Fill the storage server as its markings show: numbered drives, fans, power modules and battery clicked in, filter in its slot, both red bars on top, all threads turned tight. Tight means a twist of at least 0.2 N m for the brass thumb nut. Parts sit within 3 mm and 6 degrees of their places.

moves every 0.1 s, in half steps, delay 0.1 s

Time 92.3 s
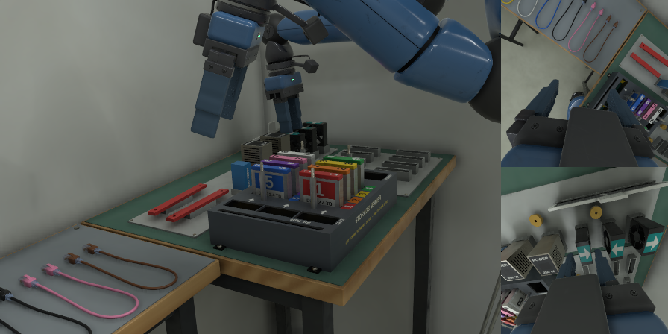C517 R518569540512599492554500584039e581496509 L485531403466594505515500599094e570521390

R500528500
R500516500
hold
hold
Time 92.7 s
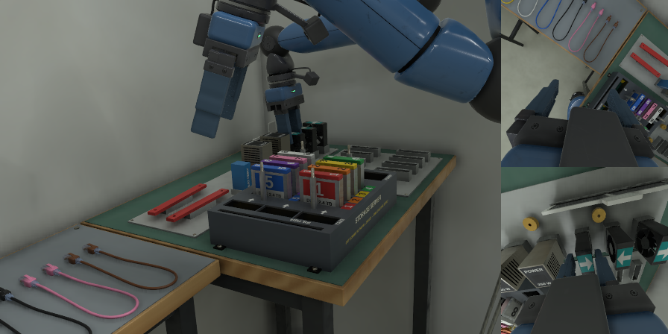C517 R518574540511599492554500584039e580495509 L485531403466594505515500599094e570521390

R500498500500500500461
hold
hold
R502500500
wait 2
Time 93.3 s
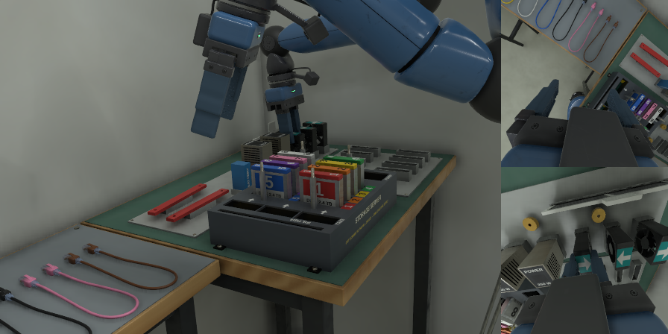C517 R518573540511599492554500584025e580495509 L485531403466594505515500599094e570521390

R500498498 L500498498
R500486498 L502496488500496500500
R500470498 L502494476500492500500
R500446496500500500500 L504494452500486500500
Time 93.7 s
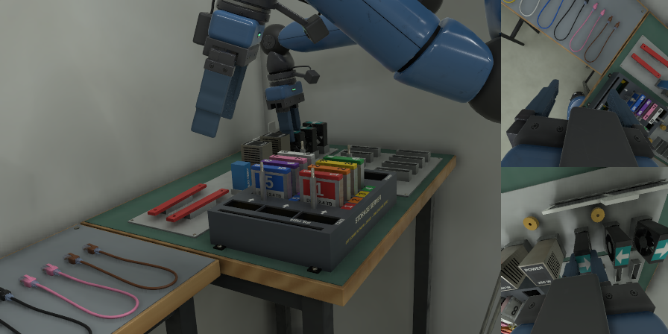C517 R518571540511599492554500584024e581496509 L485531401466594504512500599094e570521390

R500426490 L506494428500478498500
R500414472 L508498410500474498500
R500412456 L508500402500470500500
R504428444502500504500 L508500400500468500500
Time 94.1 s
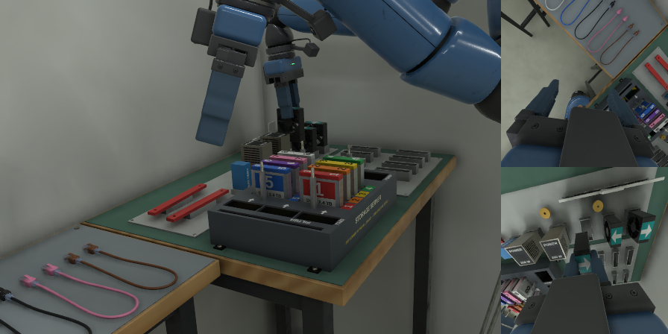C517 R518553535511599493554500584024e583500505 L486530383467594498493500600094e571522388

R508448436504500512500 L508500402500470500500
R512464432508500522500 L506500414498474502500
R514472428508500526500 L506500430498478502500
R514480414504500524500 L506504454500486500500
